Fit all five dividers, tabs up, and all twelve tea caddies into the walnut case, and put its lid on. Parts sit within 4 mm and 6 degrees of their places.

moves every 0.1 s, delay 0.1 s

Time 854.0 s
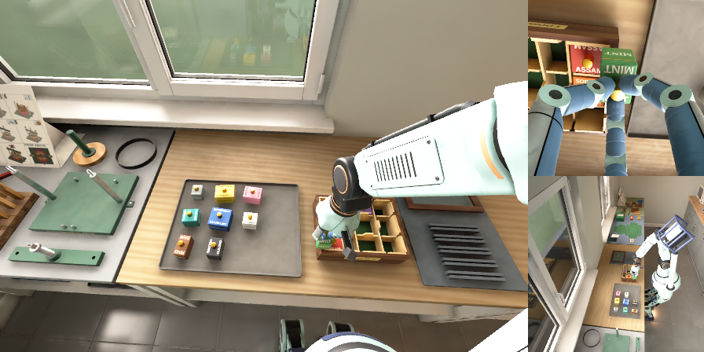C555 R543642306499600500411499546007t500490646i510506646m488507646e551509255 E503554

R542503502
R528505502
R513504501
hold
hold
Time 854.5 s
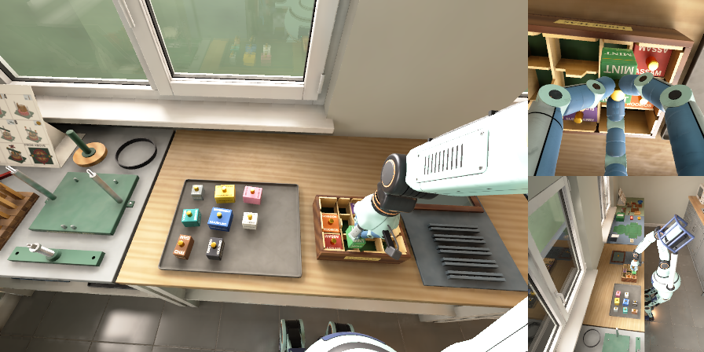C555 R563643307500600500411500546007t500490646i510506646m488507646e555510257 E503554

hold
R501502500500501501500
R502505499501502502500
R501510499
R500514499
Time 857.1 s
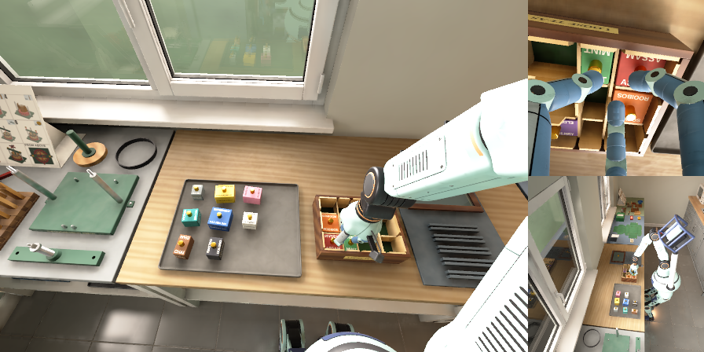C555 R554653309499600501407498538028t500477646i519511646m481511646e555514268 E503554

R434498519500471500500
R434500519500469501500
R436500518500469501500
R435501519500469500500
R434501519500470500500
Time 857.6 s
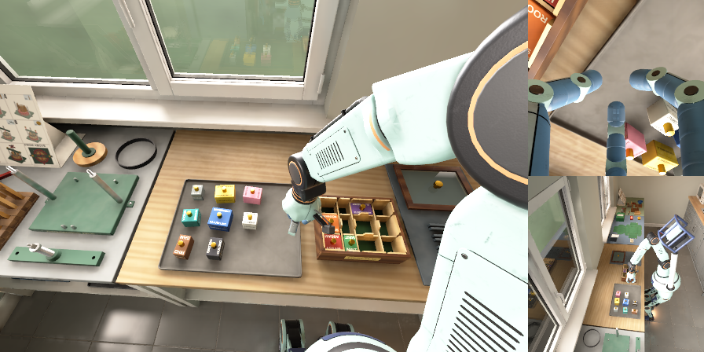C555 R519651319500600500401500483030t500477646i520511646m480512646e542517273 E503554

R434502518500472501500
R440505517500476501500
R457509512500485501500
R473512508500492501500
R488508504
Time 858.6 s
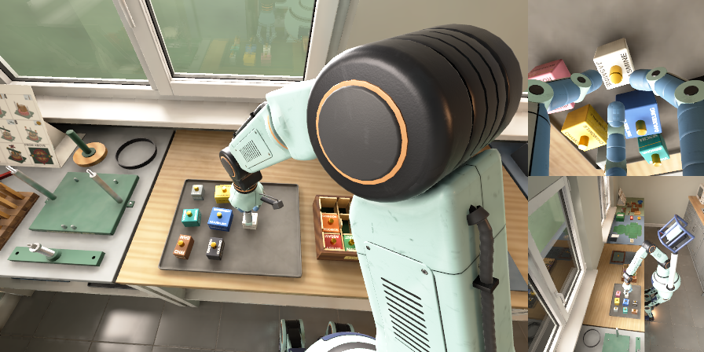C555 R488656328500600500418500443030t500477646i520511646m480512646e524527283 E503554

R501513499
R500511500t500504500i496498500m504497500
R500507500t500504500i496498500m504497500
Rt500504500i496498500m504497500
Rt500504500i496497500m504498500
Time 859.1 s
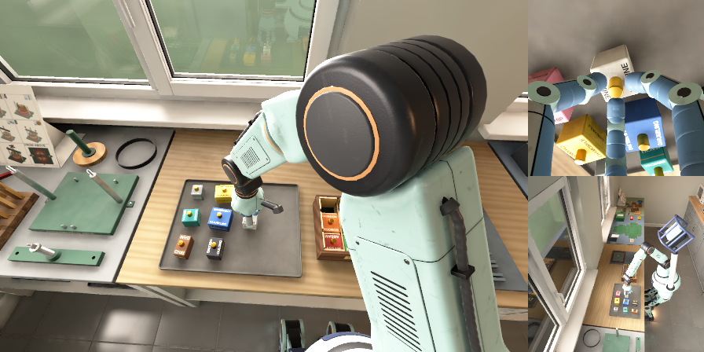C555 R488661327500600500418500443018t500482646i515509647m485508647e522530285 E503554

R500500500t500504500i496497500m504498500
Rt500504500i496497500m504498500
Rt500501500i498499499m502499499
Rt500510494i486492491m514492491
Rt500519488i475486481m525485481
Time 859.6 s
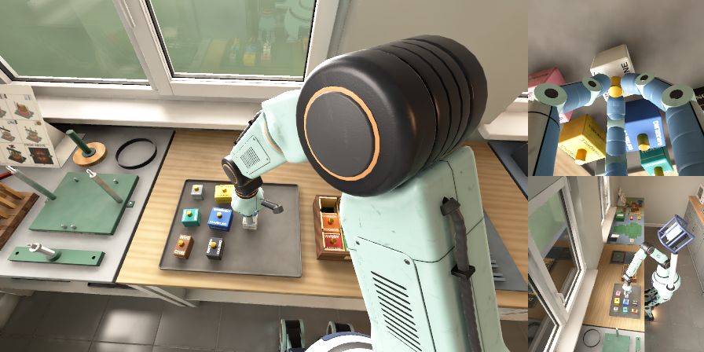C555 R488661327500600500418500443012t500486647i512507647m488507647e522530285 E503554

Rt500525483i468482473m531482473
Rm530482474
Rt500523485
Ri470482475
hold
R500498500
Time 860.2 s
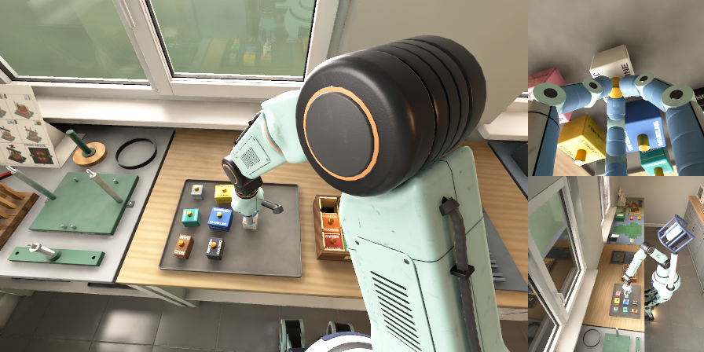C555 R488661327500600500418500443008t500488645i510506646m490506646e522530285 E503554

R500489500
R502478500
R513466501
R526460502
R542467502
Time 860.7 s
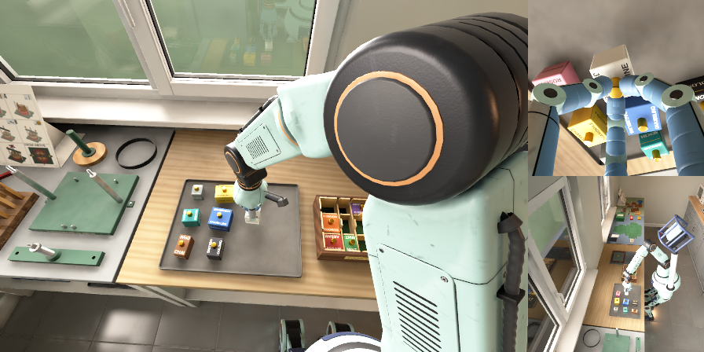C555 R492650328500600501417500444008t500488645i510506646m490506646e527525281 E503554

R554480504499499500500
R559491504
R562497504500499499500
R561500504500498499500
R561501505
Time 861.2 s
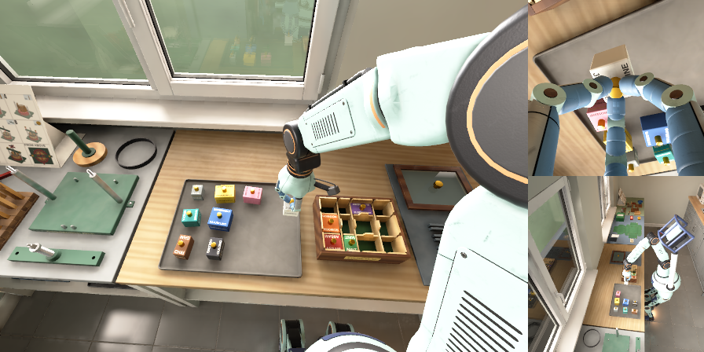C555 R523642330499600500419499442008t500488645i510506646m490506646e542517273 E503554

R561501505500499499500
R562500504500499499500
R562500504500499499500
R561500505500499499500
R563501505500498499500
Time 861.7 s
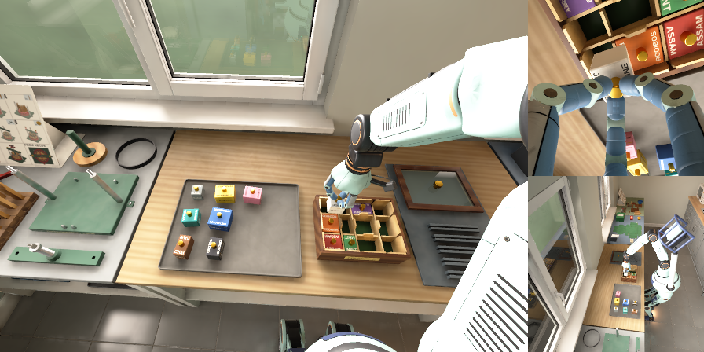C555 R557642332499600500420499440008t500488645i510506646m490506646e553516272 E503554

R562501505
R560501505
R554501504500499499500
R543503503
R527505502
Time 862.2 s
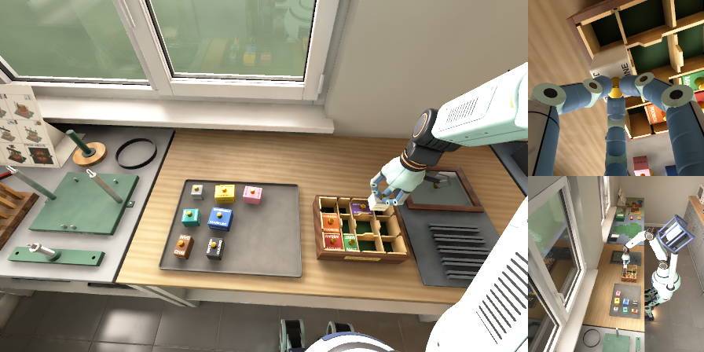C555 R588642335499600500421499438008t500488645i510506646m490506645e565519276 E503554

R512504501
R503501501
hold
hold
R501502500
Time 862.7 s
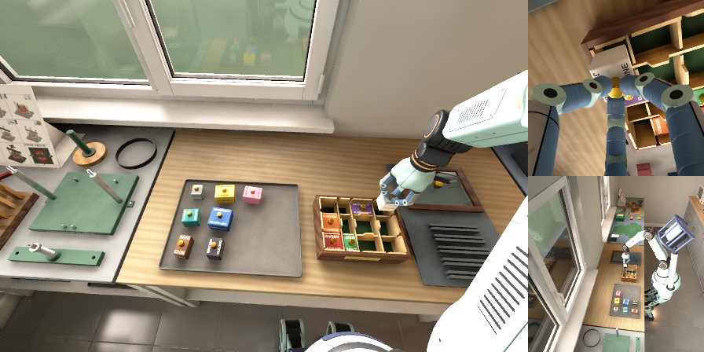C555 R593644335500600500421500438008t500488645i510506646m490506645e568521278 E503554

R501504499
R500509499
R500514500
R500518500
R500520500
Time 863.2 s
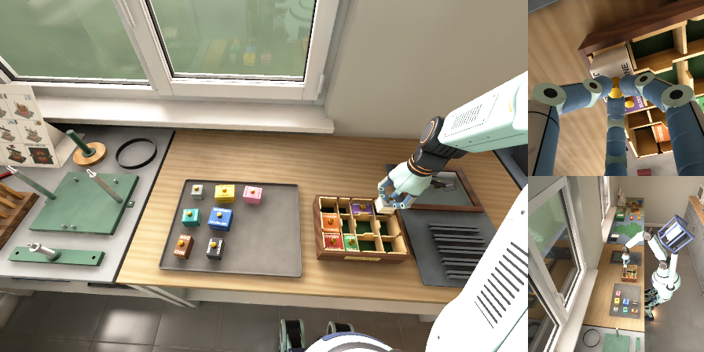C555 R594649335500600500421500438008t500488645i510506646m490506645e569522280 E503554

R500521500
R500521500
R500518500
R500513500t500518490i476485482m524486483
R499507499t500506497i491495495m509495495
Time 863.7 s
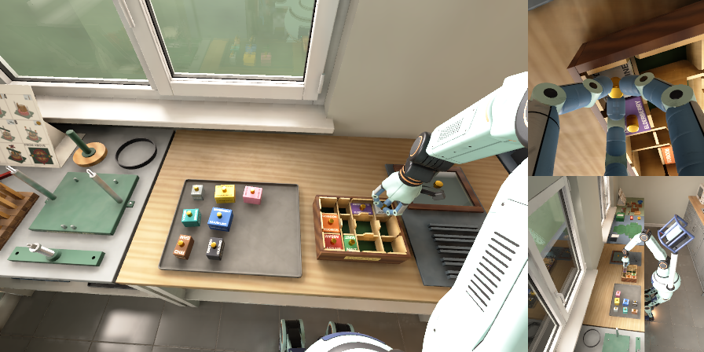C555 R594659335500600500421500438008t500488645i510506646m490506646e571528286 E503554

Rt500499500i501500500m499500500
R500500500t500497500i502501500m498501500
hold
hold
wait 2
R498488501
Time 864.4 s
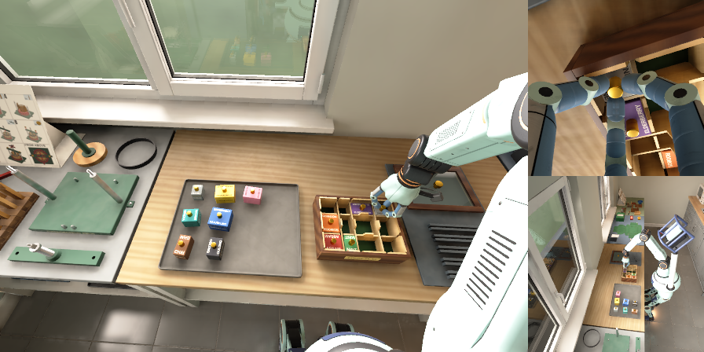C555 R594660335500600500421500438014t500484645i513507646m487507646e572528287 E503554

R491477502t500495500i506504500m494503500
R471478504m494504500
R450485508499498500500t500495501i506504501m494504501
R439492510499497500500t500497501
R435498511500498500500
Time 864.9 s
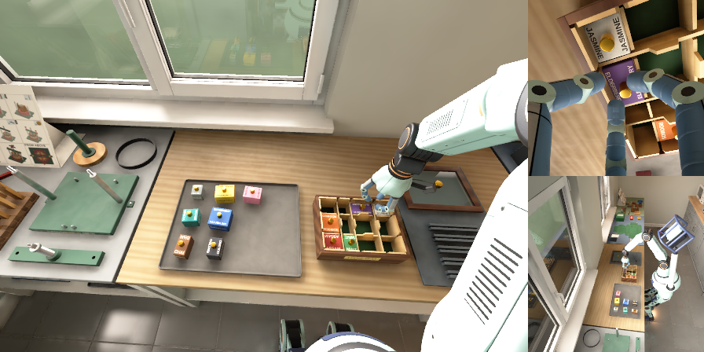C555 R581652337500600500422500437025t500479646i518511646m482510646e565523283 E503554

R436500511500498501500
R436500510500497501500m499500500
R434500511500497501500t500499500
R434501511500497501500
R434501511500497501500
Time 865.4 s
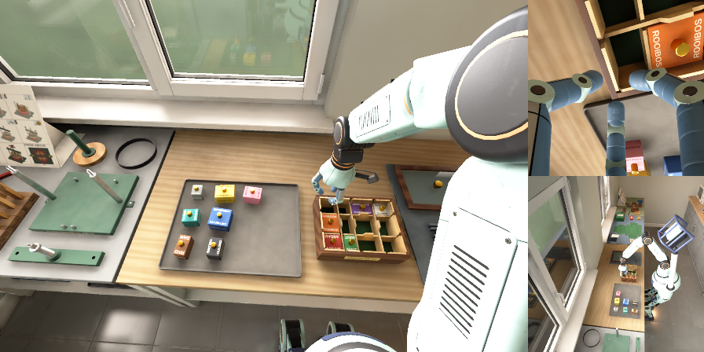C555 R546651343501600499425500434029t500478646i520511647m480511647e550524285 E503554

R434500511501497501500
R435500510501497501500
R435501511
R437502511500498501500
R442504510500498501500
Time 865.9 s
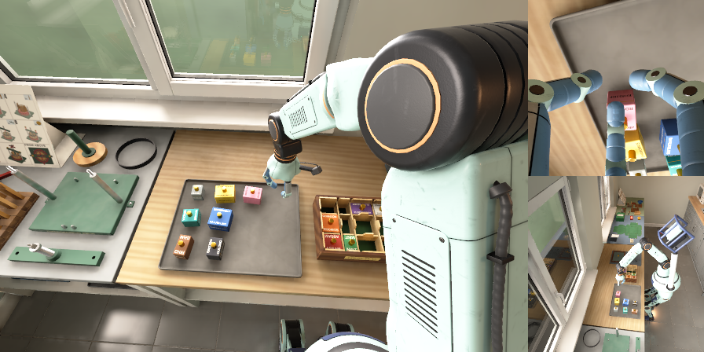C555 R509651348500600500429500430030t500477646i520511647m480511647e534530289 E503554

R457508507
R474511504500499500500
R489508502
hold
R500500500
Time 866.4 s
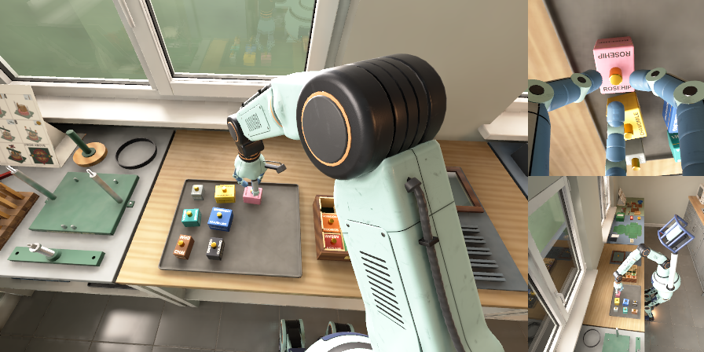C555 R489655351501600500430500428030t500477646i520511647m480511647e524538294 E503554

hold
R500501500
R500506500
R500511499500499501500t500504500i495497500m505498500
R500513499
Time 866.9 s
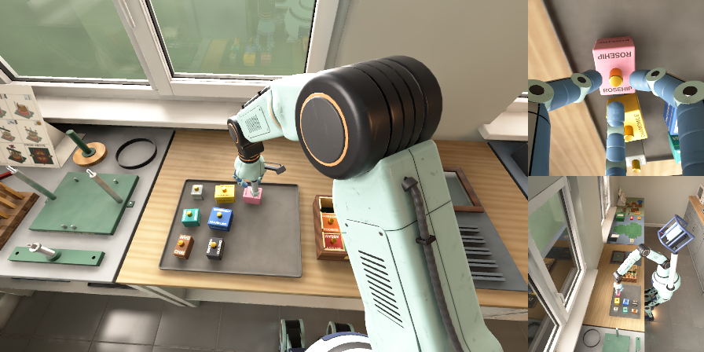C555 R489657351500600500430500428029t500477646i519511647m480511647e523538294 E503554

R500512500t500504500i495497500m505497500
R500508500t500504501i495497500m505497500
Rt500504501i495497500m505497500
Rt500505500i495497500m505497500
Rt500506500i495497500m505497500
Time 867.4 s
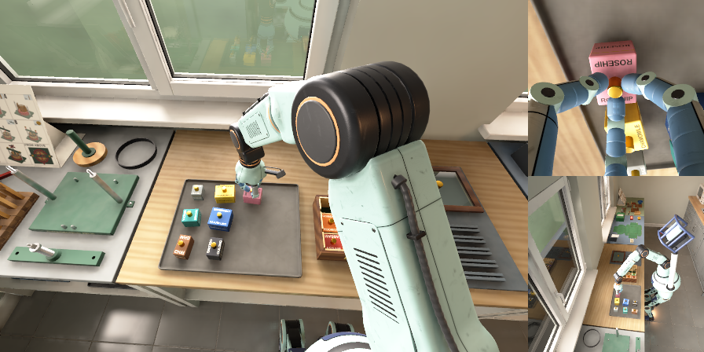C555 R489661351500600500431500428013t500484647i512507647m488507647e523540296 E503554

Rt500502499i497498499m502498499
Rt500511493i485491490m515491490
R500498500t500521487i474485479m526485480
R500489500t500527482i468482471m533482471
R503477500500501500500i469482473m532482473
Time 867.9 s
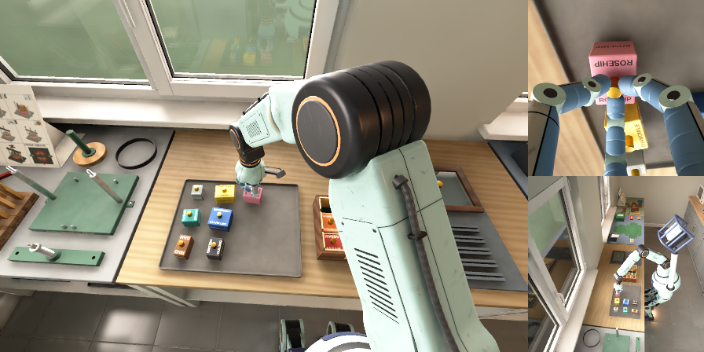C555 R489660351500600500431500428008t500486646i509506646m489506646e523540296 E503554

R513465496500507500500
R525459492500514500500t500526484
R541467488500518500500
R553481484500521500500
R559491483499523500500
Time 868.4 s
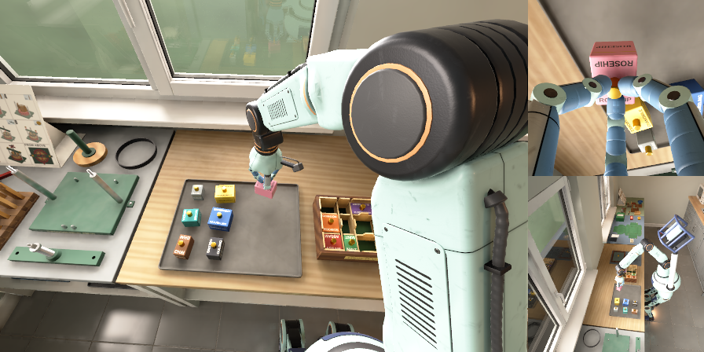C555 R503643347499600501417500445008t500487646i509506646m490506646e532528287 E503554

R560497482499524499500
R561500482499526499500
R560500482500527499500
R561500482500527499500
R560500482500527499500
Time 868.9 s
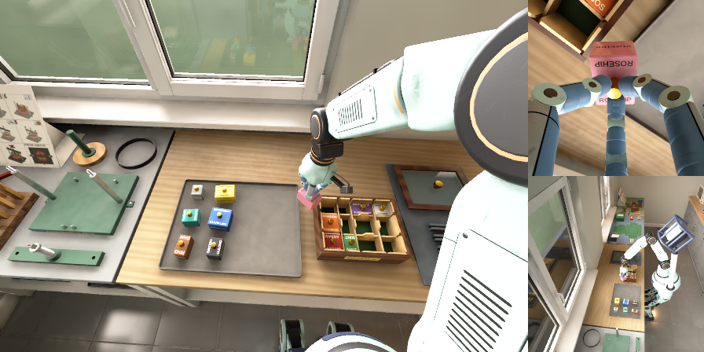C555 R537642337499600501400499491008t500487646i509506646m490506646e546519277 E503554

R560500483499527500500
R560500482499525500500
R561500482500525499500
R560500483500523499500
R559500483499521499500
